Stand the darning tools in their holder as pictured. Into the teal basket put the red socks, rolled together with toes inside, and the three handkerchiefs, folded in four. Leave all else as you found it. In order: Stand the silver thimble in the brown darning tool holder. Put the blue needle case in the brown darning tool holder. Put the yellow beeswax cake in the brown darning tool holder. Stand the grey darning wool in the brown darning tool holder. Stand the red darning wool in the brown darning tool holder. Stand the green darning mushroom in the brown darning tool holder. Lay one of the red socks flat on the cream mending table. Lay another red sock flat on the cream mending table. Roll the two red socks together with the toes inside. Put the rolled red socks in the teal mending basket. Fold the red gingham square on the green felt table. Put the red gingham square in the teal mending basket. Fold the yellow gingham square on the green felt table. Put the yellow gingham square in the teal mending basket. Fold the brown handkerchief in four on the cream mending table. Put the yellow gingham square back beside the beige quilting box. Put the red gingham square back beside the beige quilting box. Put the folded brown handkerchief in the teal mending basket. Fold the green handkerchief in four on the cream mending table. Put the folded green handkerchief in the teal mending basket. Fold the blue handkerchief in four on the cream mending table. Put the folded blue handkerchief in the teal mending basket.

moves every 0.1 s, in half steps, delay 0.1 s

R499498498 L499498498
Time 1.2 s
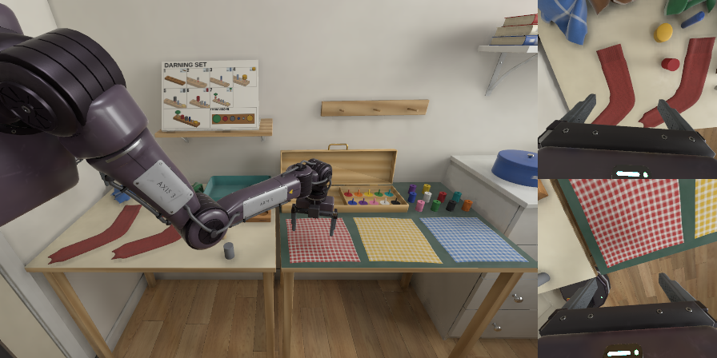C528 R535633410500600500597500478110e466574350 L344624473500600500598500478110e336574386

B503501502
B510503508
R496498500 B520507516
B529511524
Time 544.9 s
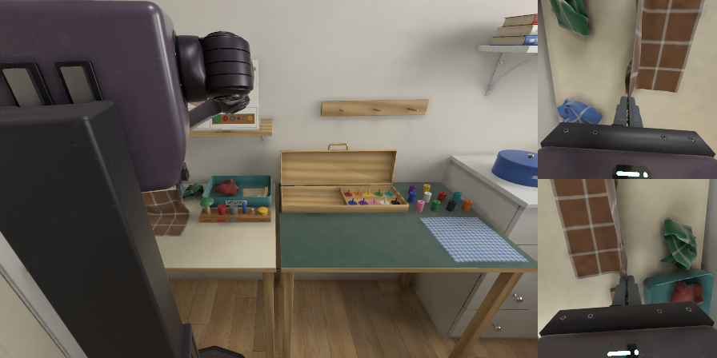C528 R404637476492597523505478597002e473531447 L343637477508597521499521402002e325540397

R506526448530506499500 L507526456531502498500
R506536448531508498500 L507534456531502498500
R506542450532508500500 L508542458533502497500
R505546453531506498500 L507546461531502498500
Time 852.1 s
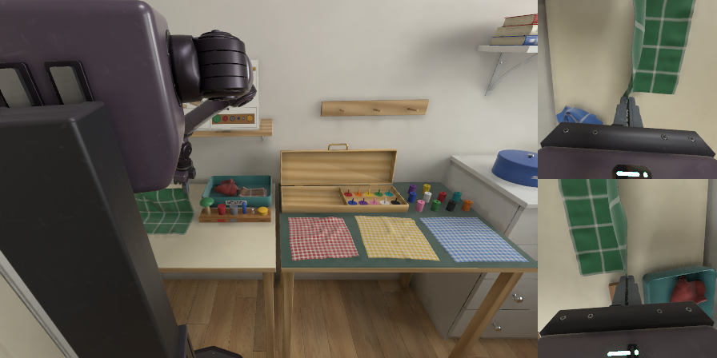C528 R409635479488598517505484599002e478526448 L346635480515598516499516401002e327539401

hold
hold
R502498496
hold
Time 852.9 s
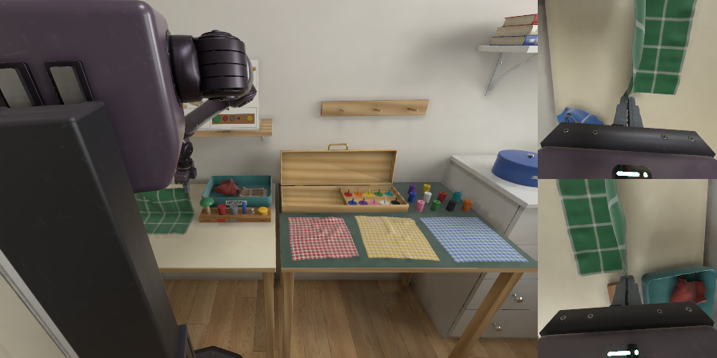C528 R410636480487598516505485599002e478526448 L347636482515598515498515401002e328539402

R504506500507500500500 L504506500507500500500
R501506483516502500500 L501506483513498499500
R500506468521504499500 L500506468521496499500
R501514458527504498500 L498514457527496498500
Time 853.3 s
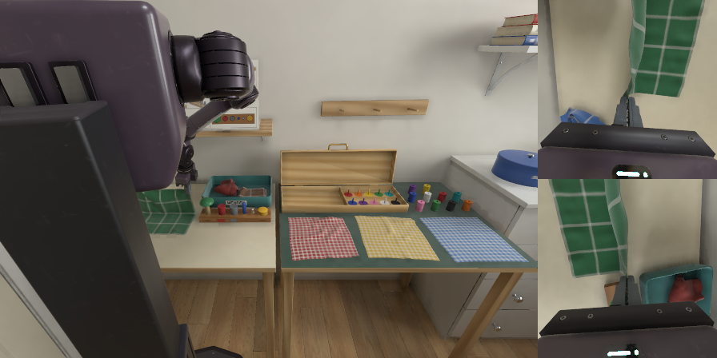C528 R411638479488597523507478597002e479527448 L348638482514597521499522402002e327540400

R501522455530504499500 L499522454531496498500
R500534453532504500500 L500532453533496497500
R500540453532504500500e468538484 L502540452533496497500
R502546457530504499500 L502546457531496498500
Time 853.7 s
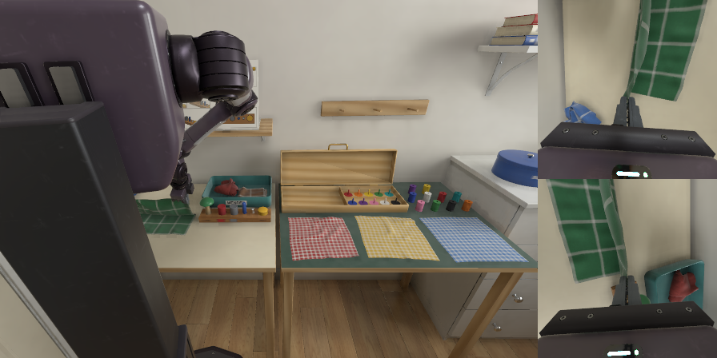C528 R410644469490589544509456590002e479532446 L347644472515589543502543410002e314545381

R501548462528504500500 L503548461530496499500
R503552466528504500500 L501550467528496500500
R502550468528504500500 L501550469528496500500
R503544473521502499500 L501544474523496500500
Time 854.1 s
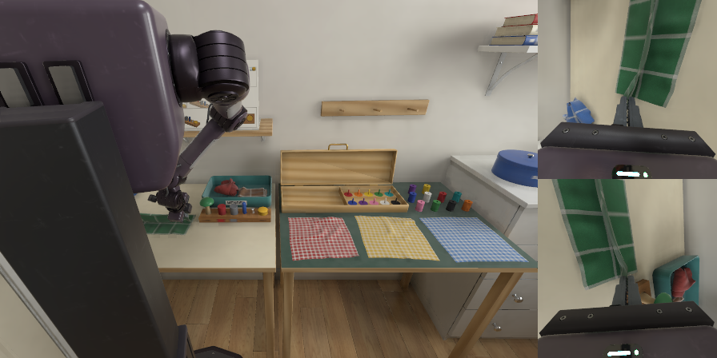C528 R410655462492577563511438578002e471542441 L347655464514578561505561421002e313550369

R502538480516502500500 L502536480516498500500
R504530486 L503528485510498501500
R503522489504500500500 L503522489507500500500
R501510495
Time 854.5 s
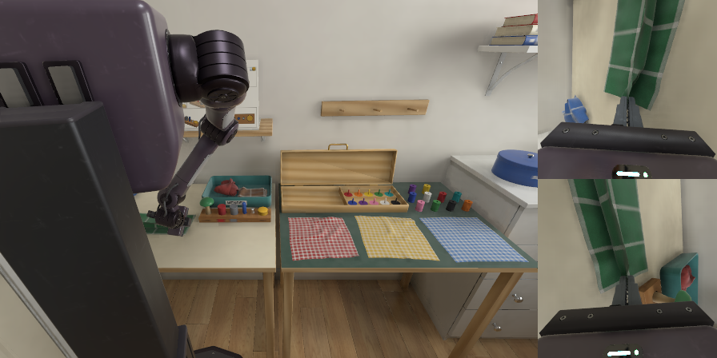C528 R410663458493571570512431571002e464551434 L347663460513571570506569428002e317556365

hold
R502498499 L502498499
hold
R503498498503500501500
hold
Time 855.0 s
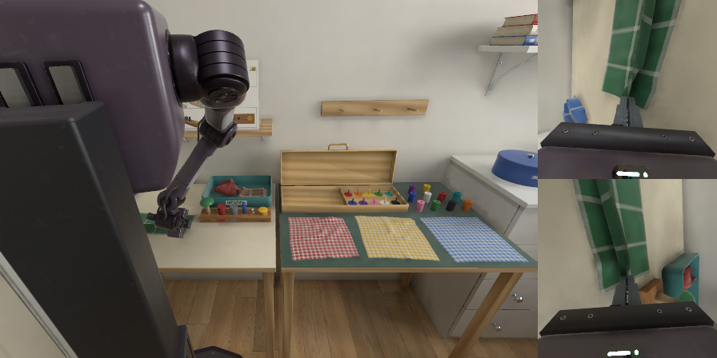C528 R410664457493570571512430571002e463552433 L347664459513570570506570429002e318557365

hold
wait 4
R500498493500502500500 L502498496
R501498486500504500500 L501498495500502500500
R503500482500506500500 L502500492500506500500
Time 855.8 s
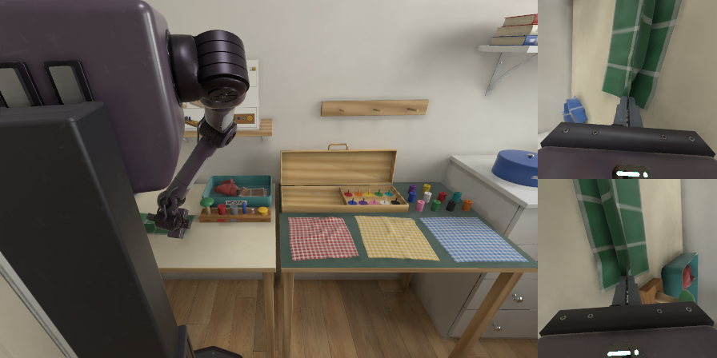C528 R410664457493570571512430570002e463552433 L347664459513570570506570429002e318557365

R503500482500506500500
L501498495
L501498497500502500500
hold
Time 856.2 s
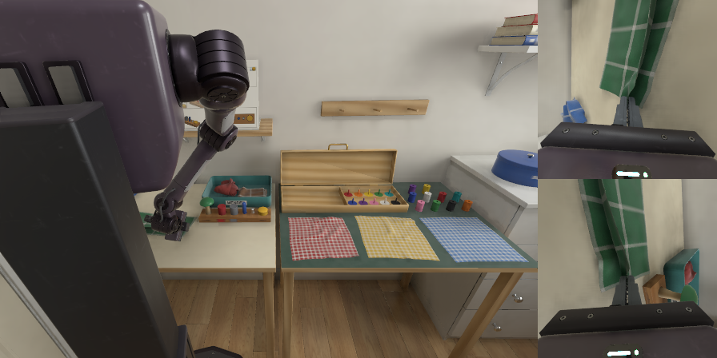C528 R410664454496570571515430570002e464554431 L347664458515570570505570429002e317557364

hold
hold
hold
R501498497
R500496496
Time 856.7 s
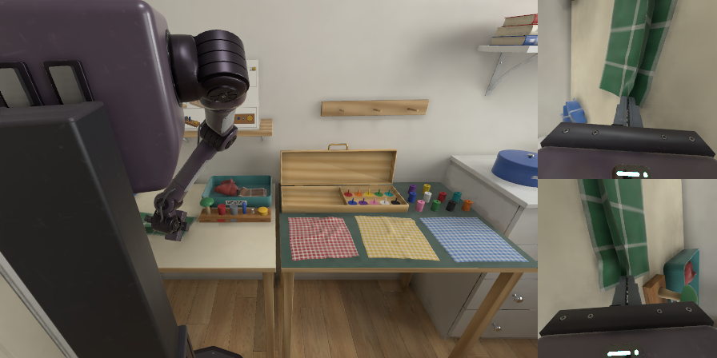C528 R410664454496570571515430570002e464554431 L347664458516570570504570429002e317557365

hold
hold
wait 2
R504496502500500500518 L501494502501500502518
R505492504e496492505 L503490505
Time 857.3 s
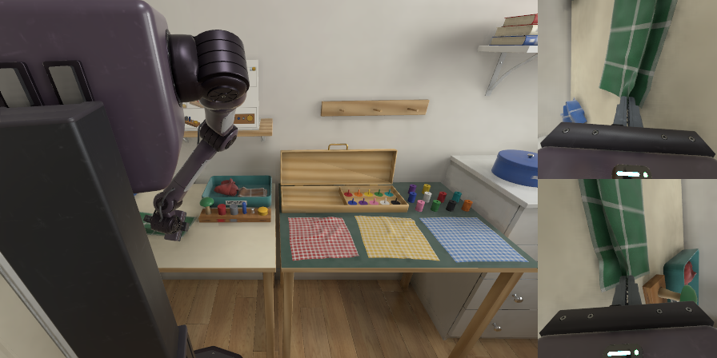C528 R410663454496570571515430570002e464554431 L347664458516570570504570429002e317557365

R504492507 L502490508
R503492505 L501492506
L501494502
R502498496 L502496496
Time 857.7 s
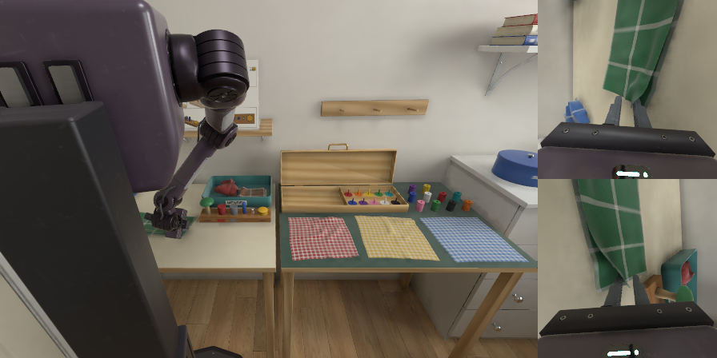C528 R410662455496570571514430570020e464553432 L347662460515570570504570429020e317556365

R502498487 L502496487
R499496479 L500496481
R499494475 L499494475
R501492474 L502492471
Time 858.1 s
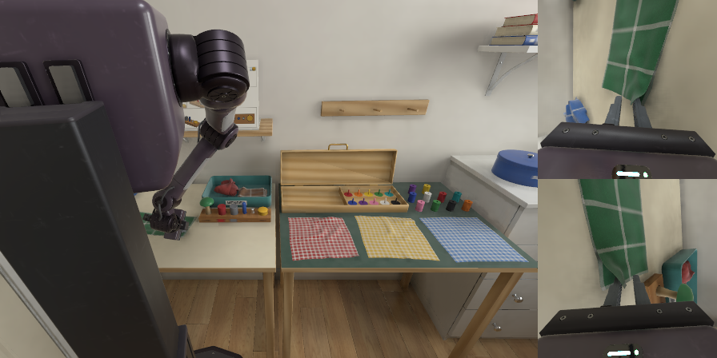C528 R410662452496570571515430570020e464553432 L347662457515570570504570429020e316556364

R502486471 L502486471
R500478472 L501476474
R500464477 L498464478e476472486
R501458483 L501456483e475468489
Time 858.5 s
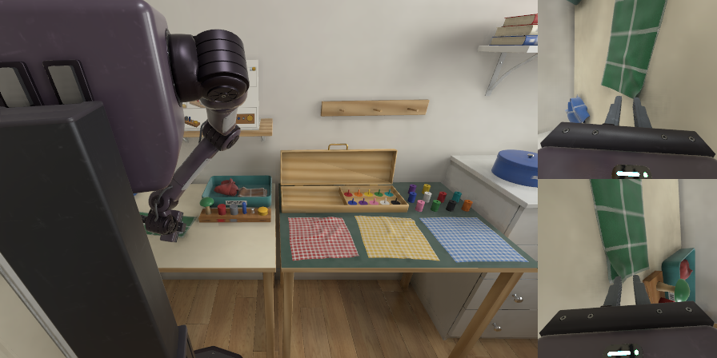C528 R410658446496570571514430570020e466554432 L346658451515570570504570429020e313553359

R501472495 L502470492
R502490499
hold
R502498499 L502498499
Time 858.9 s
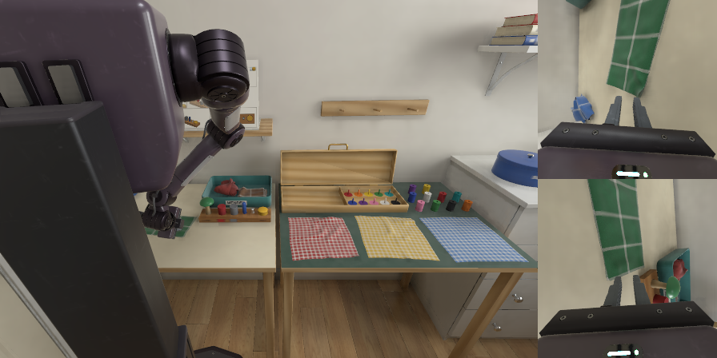C528 R410653445496570571514430570020e469553433 L346653450515570570504570429020e309548357

R501498497501500502503 L502496499500500500503
R499496491499506505500 L508494505499506503500
R498492485497512506505 L513492513497514506505
R498492480496514509500 L516492516493518509500
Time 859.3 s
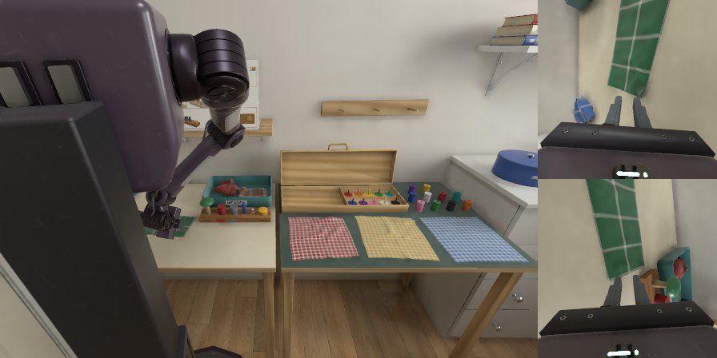C528 R409652444496570571518431570024e469553433 L347653451517571569500570428020e309548358

R497492479494516510504 L517490518492520510509
R494490478494516510500 L522490517492520510500
R493490476495518512503 L522490517493522511503
R491490477495520512500 L524490516493524511500
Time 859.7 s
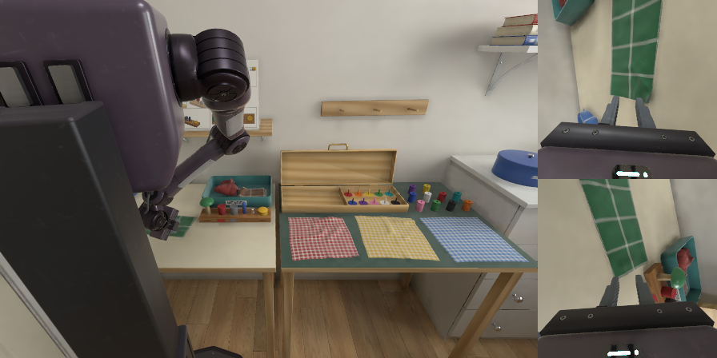C528 R408651440500573568532435569032e472557430 L351651455521576562485565426032e309546363

R491490477495520512504 L522488517493524511504
R490488478494520513500 L526488517491524512500
R489488481495520515504 L528488516491526512504
R487490482495522515500 L530490515491528512500
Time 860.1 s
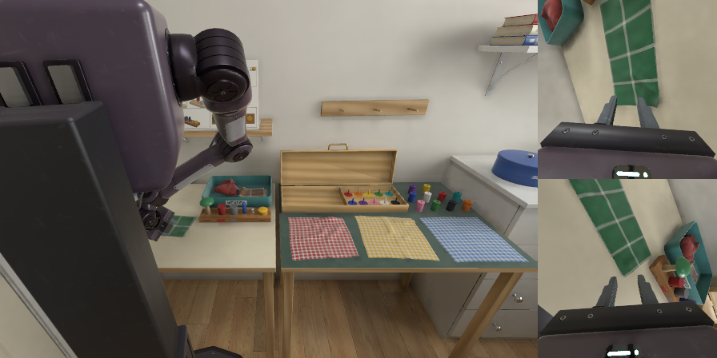C528 R405648435503576565548442566040e475562426 L356649459525581553465558427040e310545369

R486492480495522515504 L530490515490528515504
R484492481493522516500 L531490514490528515500
R484490484493522516505 L532492511490528515505
R486492488492524514500 L535492507489528513500
